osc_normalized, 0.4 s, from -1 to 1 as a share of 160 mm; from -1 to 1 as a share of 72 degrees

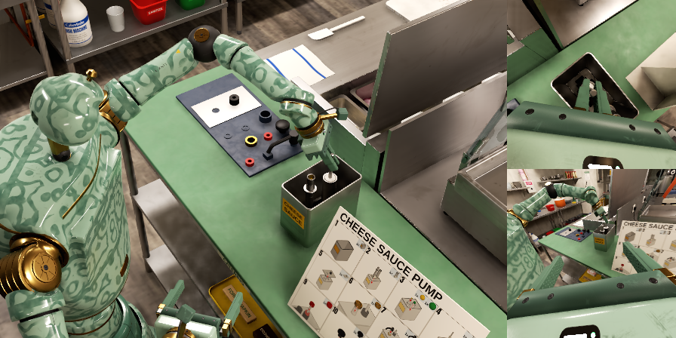R 436 -249 351, 17 97 -19, 98 -16 11, 110. L 646 279 204, 49 -4 -87, -8 -100 0, 9. Base. Camera 641 -960 1450, -11 69 -72, 99 15 -1

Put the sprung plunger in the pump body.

[0.000, 0.000, 0.000, 0.000, 0.000, 0.000, -1.00, -0.002, 0.002, -0.018, -0.002, 0.001, 0.000, 1.00, 0.000, 0.000, 0.000]
